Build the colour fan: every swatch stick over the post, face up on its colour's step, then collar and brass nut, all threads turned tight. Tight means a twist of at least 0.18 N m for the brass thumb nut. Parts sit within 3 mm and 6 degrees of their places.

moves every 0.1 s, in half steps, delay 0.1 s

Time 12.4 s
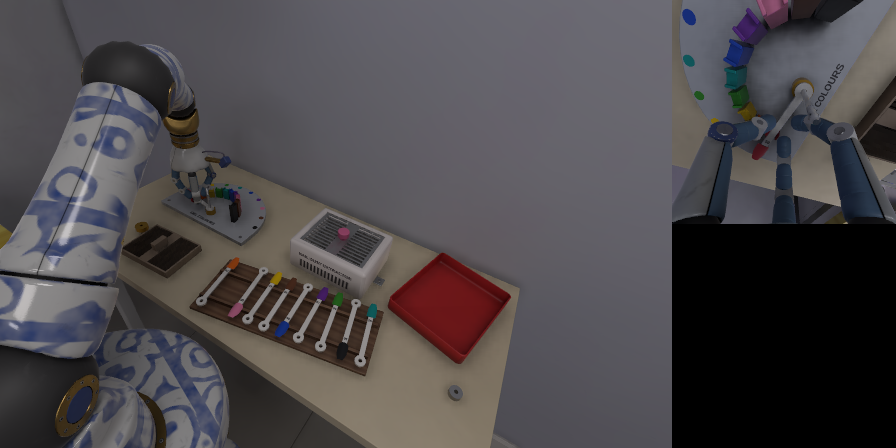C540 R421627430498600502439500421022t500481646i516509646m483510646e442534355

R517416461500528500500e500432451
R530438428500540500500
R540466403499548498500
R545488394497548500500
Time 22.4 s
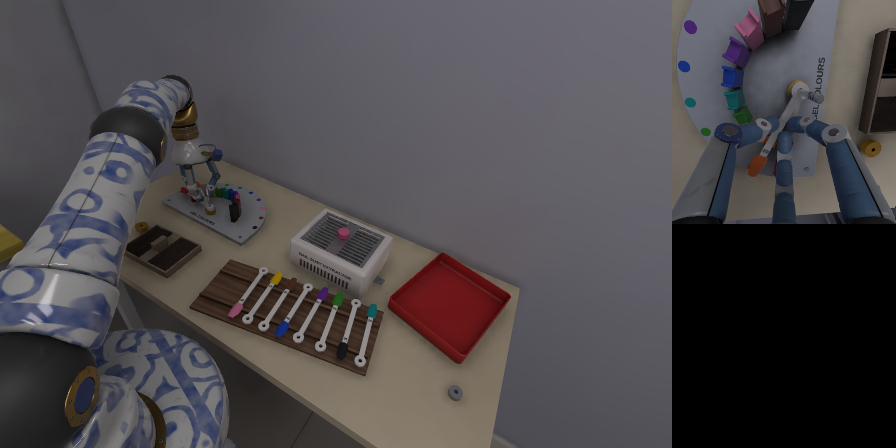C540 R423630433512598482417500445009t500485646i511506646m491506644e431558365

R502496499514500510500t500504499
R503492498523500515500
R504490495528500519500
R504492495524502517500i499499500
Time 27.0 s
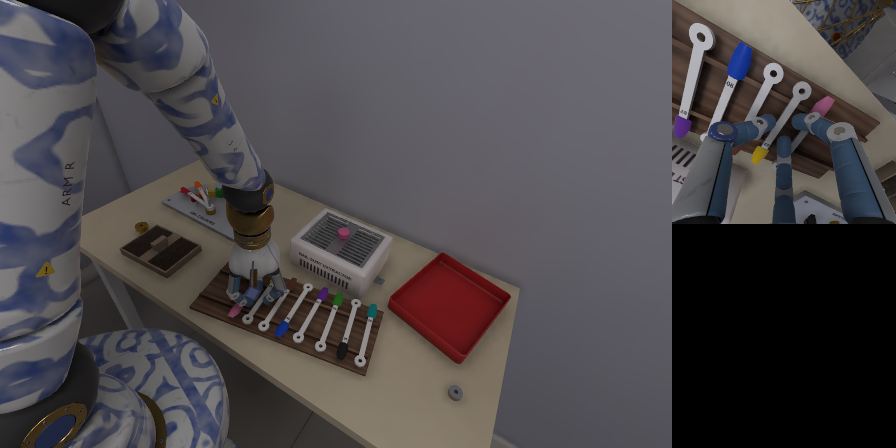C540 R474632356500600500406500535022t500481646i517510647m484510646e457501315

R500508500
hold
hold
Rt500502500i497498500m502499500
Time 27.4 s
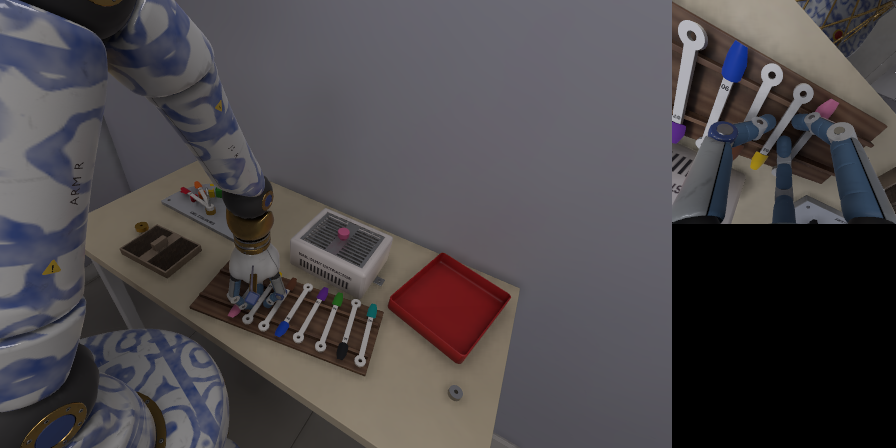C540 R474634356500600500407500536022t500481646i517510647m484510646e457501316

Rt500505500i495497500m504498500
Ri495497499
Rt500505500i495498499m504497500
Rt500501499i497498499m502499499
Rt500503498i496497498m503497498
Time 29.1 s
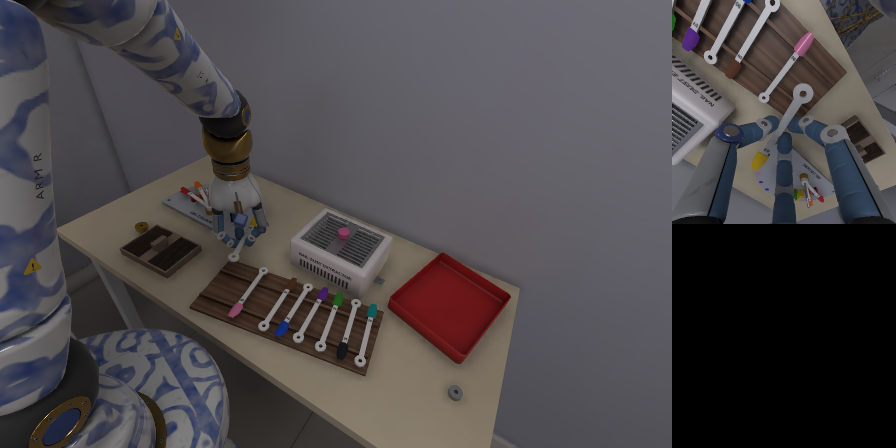C540 R462610375500600500401500516011t500485647i511506646m489507646e450498312

R443500596501480502500
R442500598503480500500
R442500598503480500500
R442500598503480500500
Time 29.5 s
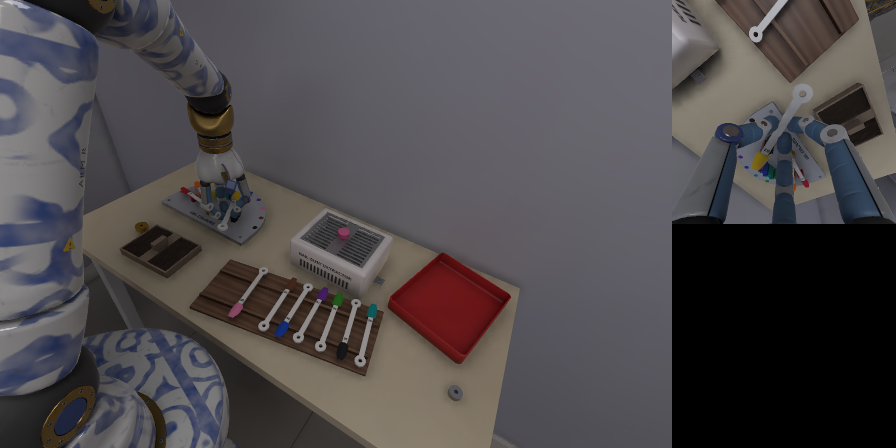C540 R450610396500600499400500502011t500485647i511506646m489507646e449505326

R443500596503480500500
R443500596502480499500
R443502596502480499500t500505498m500497499
R444502591503482500500
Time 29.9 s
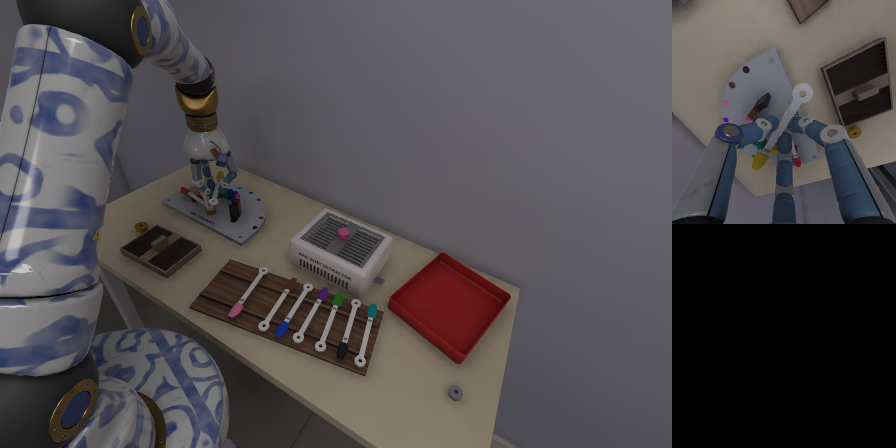C540 R438610416500600499401500488011t500485647i511506646m489507646e446516341

R450502582503484500500
R464510560503488500500
R479520539501490502500
R491518519
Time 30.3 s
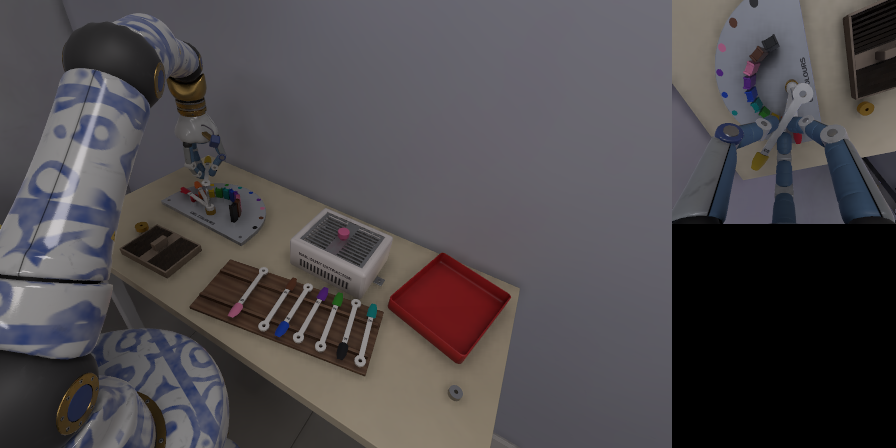C540 R427611432500600499403500476011t500485647i511506646m489507646e441531354

R497510507
R498504501
R500502500502500499500
hold
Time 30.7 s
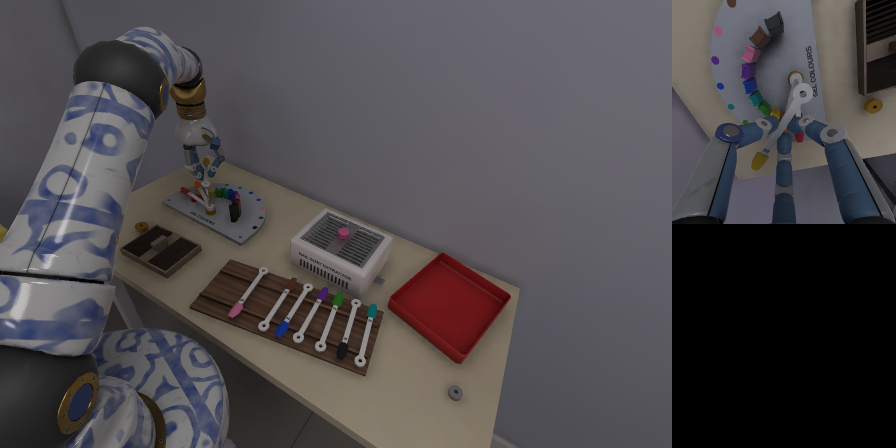C540 R426614435500600500403500474011t500485647i511506646m489507646e440535356

hold
hold
hold
R502502499502502499500
R502504499502504499500
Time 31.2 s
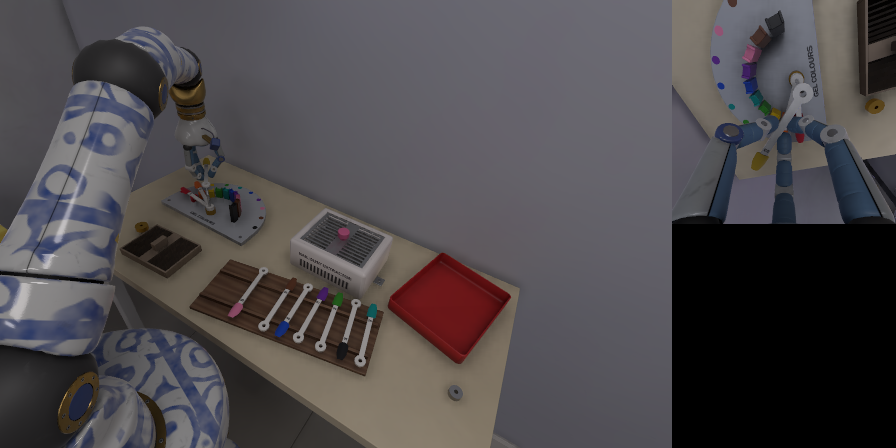C540 R426614435500600500403500474011t500485647i511506646m489507646e440534356

R502506499502504499500
R500508500
R500508500
R500508500
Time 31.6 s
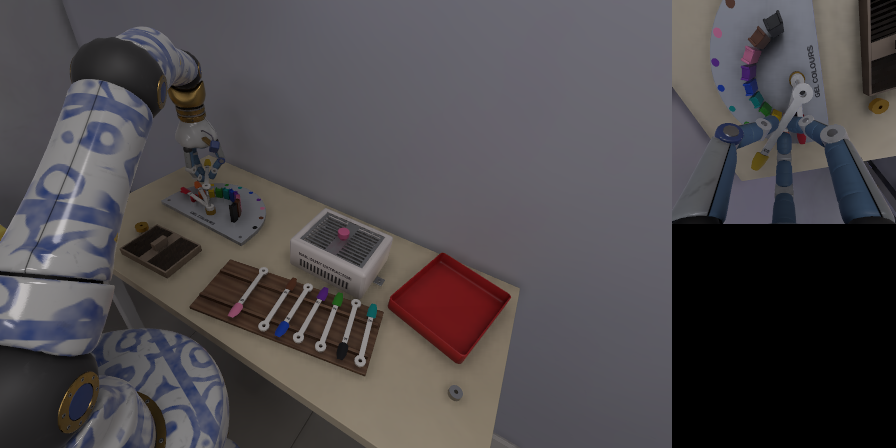C540 R426615435501600501403501476011t500485647i511506646m489507646e440534356

R502506499
hold
hold
hold
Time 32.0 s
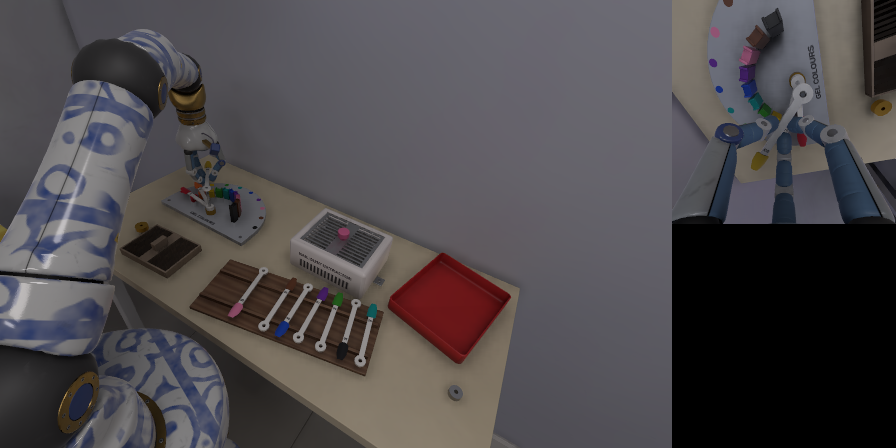C540 R426617434501600501403501476011t500485647i511506646m489507646e440534356

R500508500
R500518500
R500534500
R500544500
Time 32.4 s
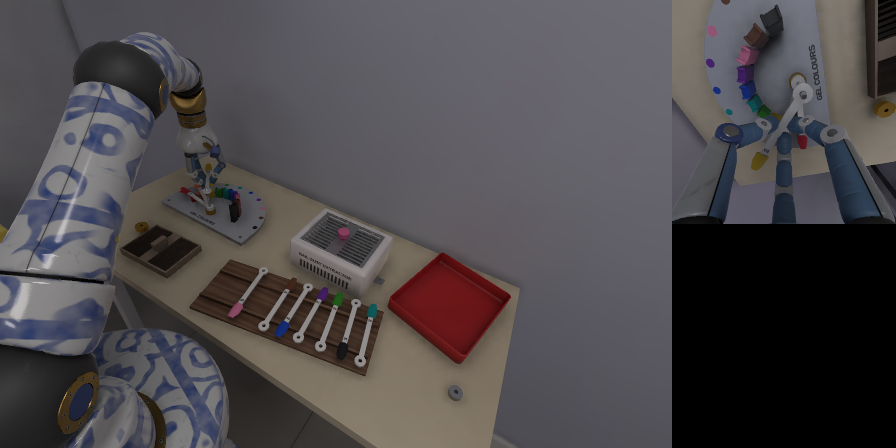C540 R426619435501600501403501476011t500485647i511506646m489507646e440535356

R500540500
R500530500t500504498i499498499m500498499
R500518500t500501500i500499500m500499500
R500512500t500499500i501500500m499500500
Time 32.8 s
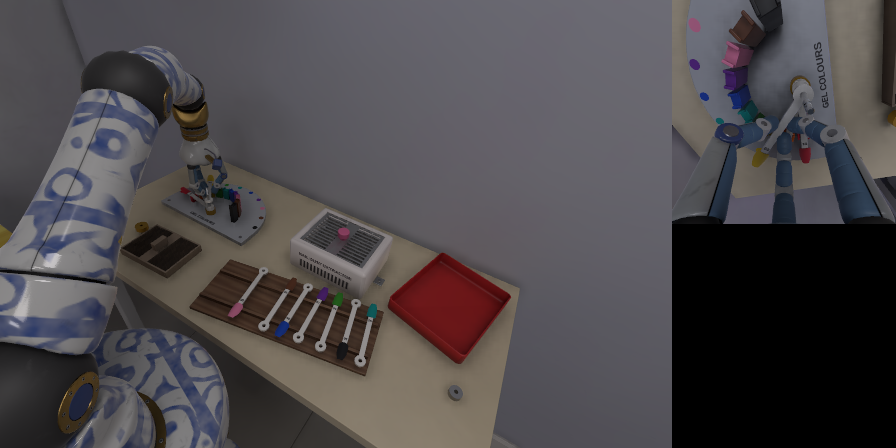C540 R426627435501600501403501476011t500485647i510506646m489507646e440538358

Rt500499500i501500500m499501500
Rt500498500i502501500m498501500
Rt500498499i503501500m497502500
Rt500497499i504502500m497502500
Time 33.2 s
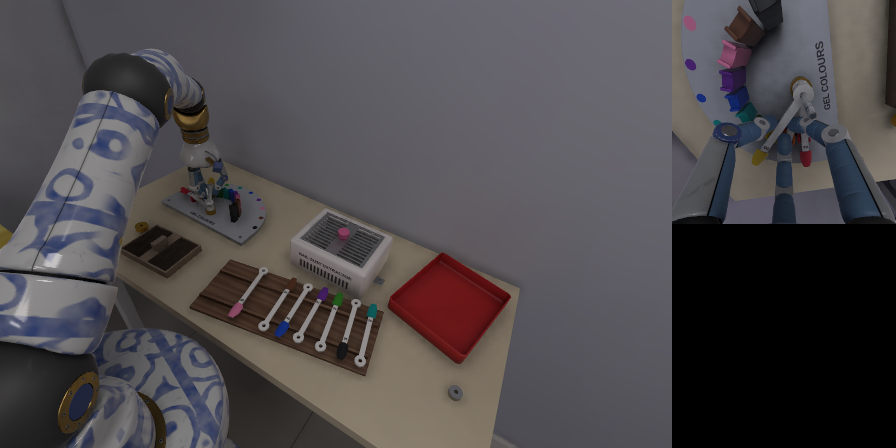C540 R426628435501600501403501476015t500482648i512507647m487508646e440538358

Rt500498500i504502500m497501500
Rt500499500
Rt500501500
hold
R499500498t500503500i498499500m501499501
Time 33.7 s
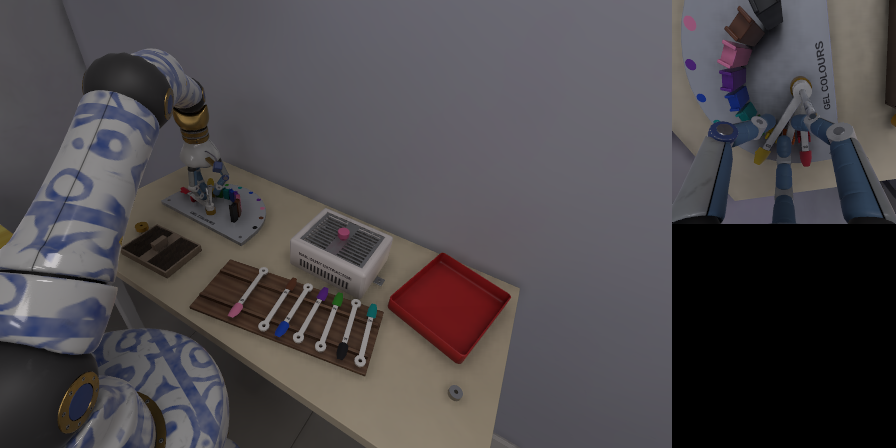C540 R426628435501600501403501476021t500480647i516509647m484509646e440538358

Rt500505500i496498500m503498501
Rm504498500
Rt500504498i496497498m505498498
Rt500503498i496497498m504498498
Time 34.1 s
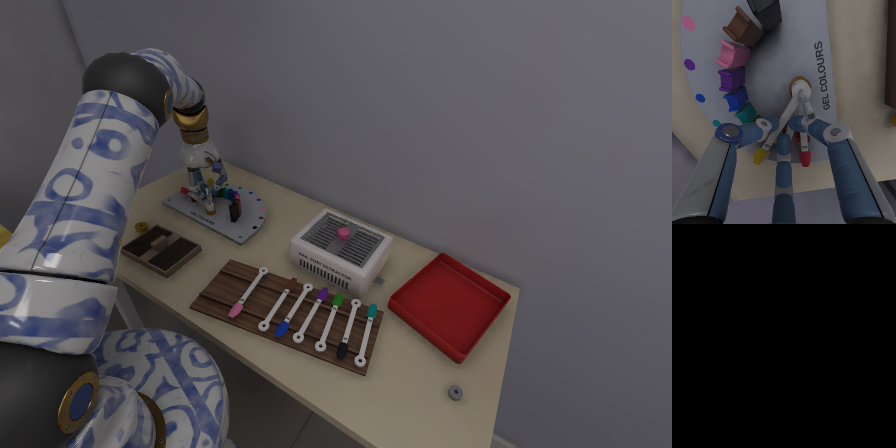C540 R426628434501600501403501476014t500485647i513508647m487507647e440538358

Rt500501499i499499499m501499499
Rt500496501i503502501m497502501
Rt500494501i506504501m494503501
Rt500495501i505503501m495503501
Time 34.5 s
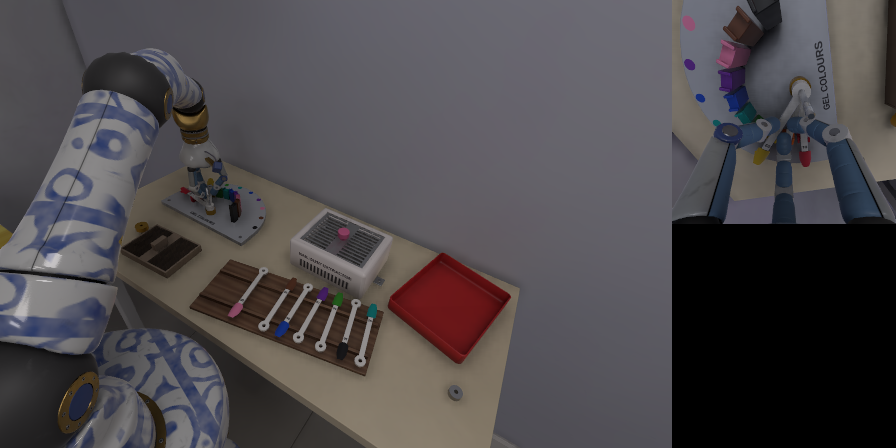C540 R426628434501600501403501476013t500485646i512507646m488507646e440538358

hold
hold
hold
R500484500
R502466499
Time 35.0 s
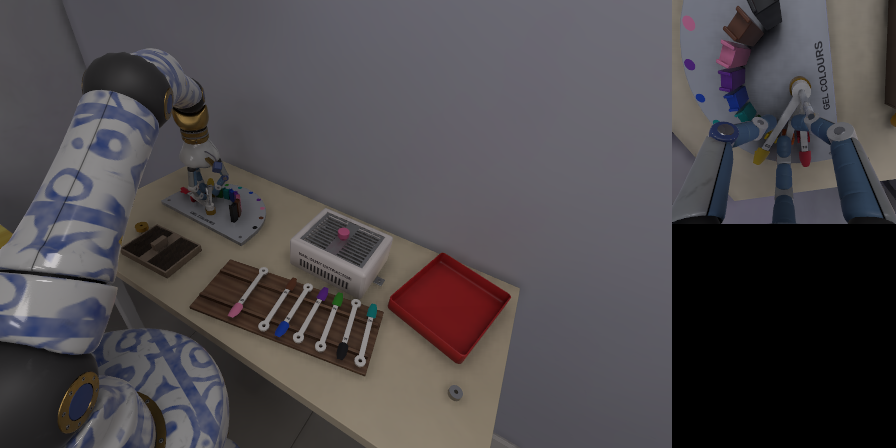C540 R426628434501600501403501476021t500481646i516509646m484509646e440538358

R505436494500502500500
R512416486500506500500
R536426460500510500500
R559452434500512500500e526422443
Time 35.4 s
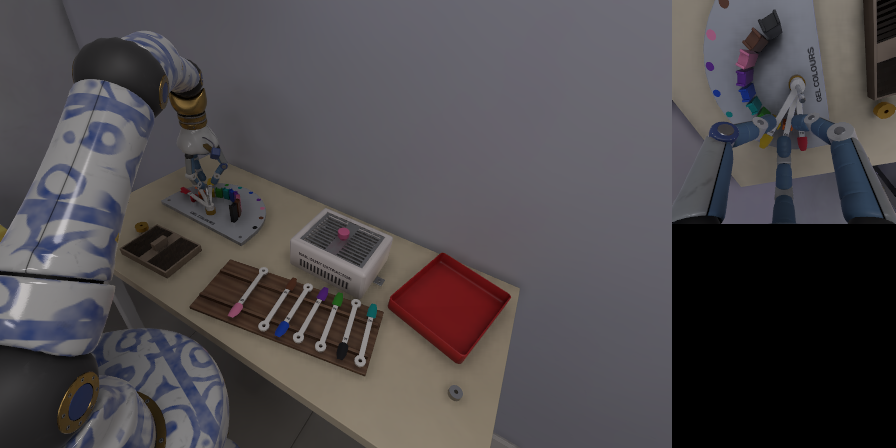C540 R427616433501600501402501478021t500481646i516509646m484509646e440532355

R574478418498512501500e530424435
R578492413497512500500
R580500412497512500500
R580500409498512501500
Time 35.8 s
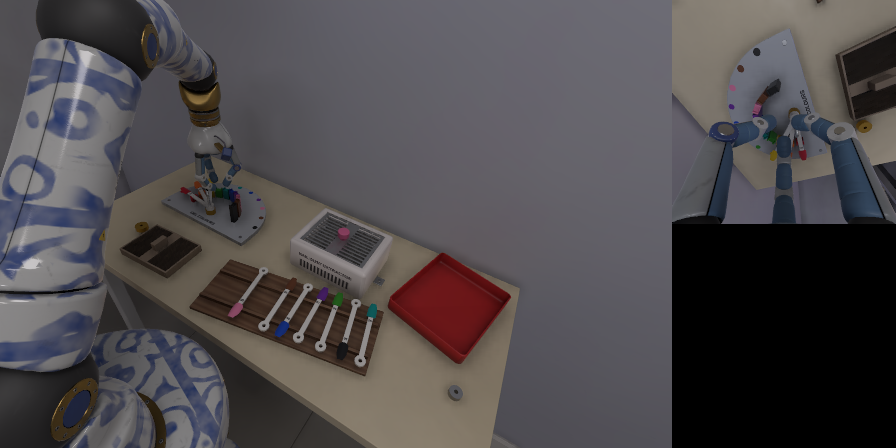C540 R441610418501600502401501486021t500481646i516509646m484509646e446517342

R579500410498514501500
R578500413497514500500
R578500413497512500500
R578498413498512501500
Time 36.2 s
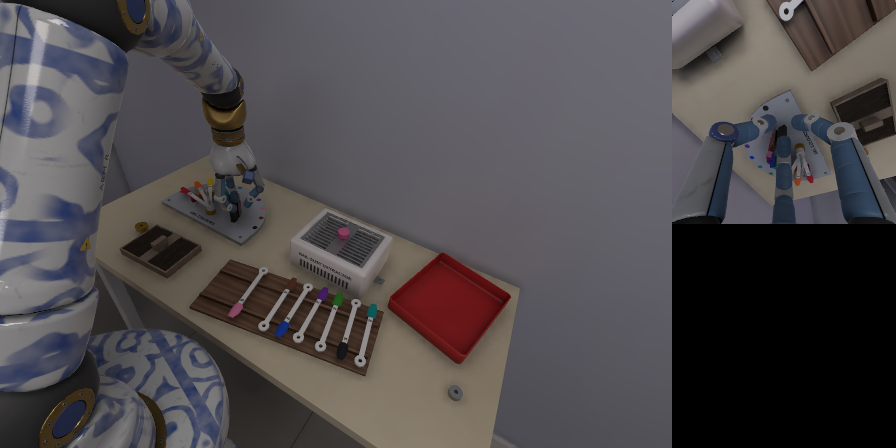C540 R457610400501600501400501496021t500481646i516509646m484509646e452507328

R578498413498512501500
R578500413497512500500
R579500410497514500500
R577500411497514500500
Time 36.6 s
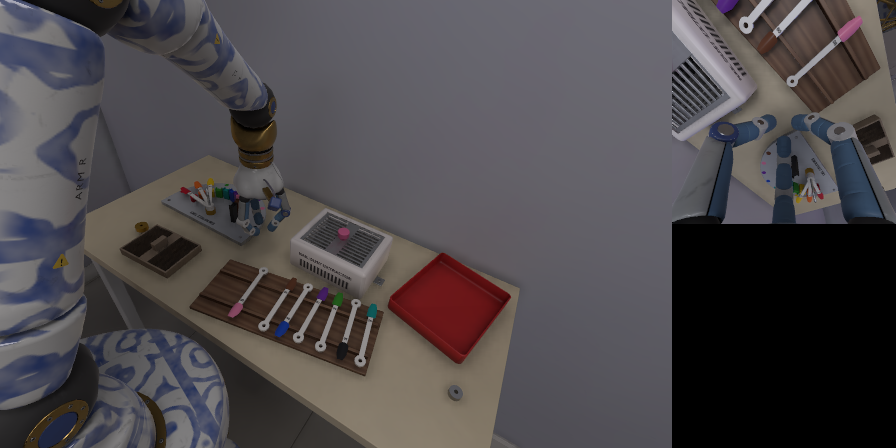C540 R474610382500600501400500504021t500481646i516509646m484509646e456501316

R578500413500512500500
R578500413500512500500
R577500411497512500500
R576508414497512500500
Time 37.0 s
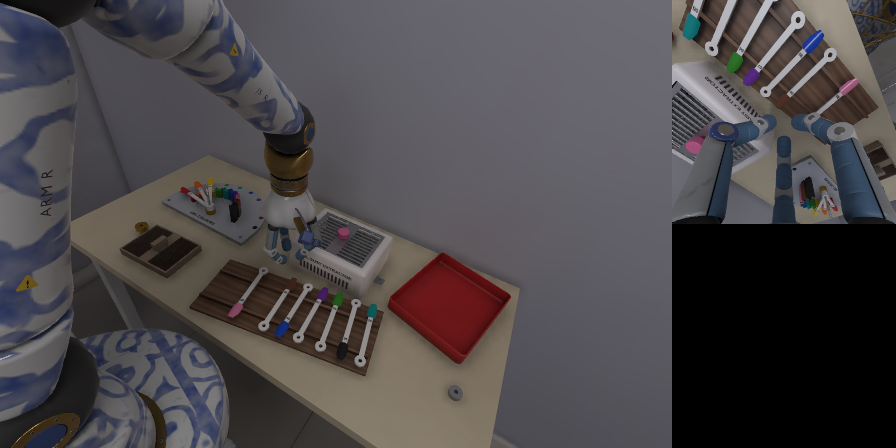C540 R490610363500600501401500514021t500481646i516509646m484509646e457498307

R571530420498512501500
R562552429500512500500
R543570453499512498500
R523574474499510498500
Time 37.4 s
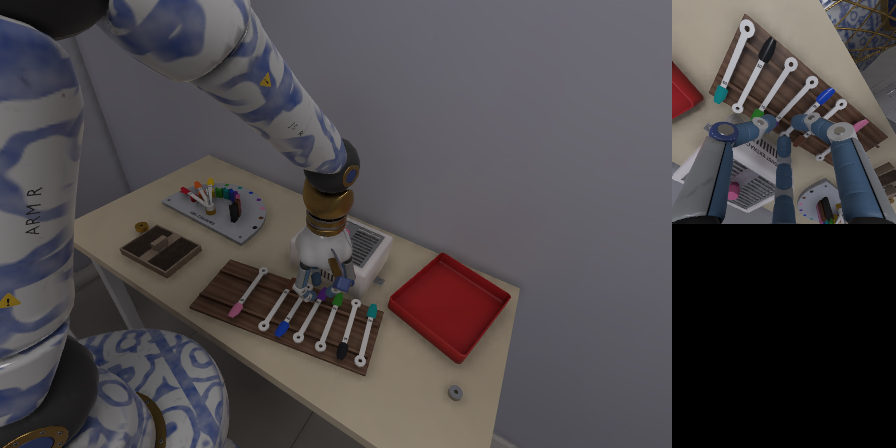C540 R505616347499600501403499522021t500481646i516509646m484509646e463498304

R509558491499506498500e529520534
R503536498
R498516501499502498500
R500506500
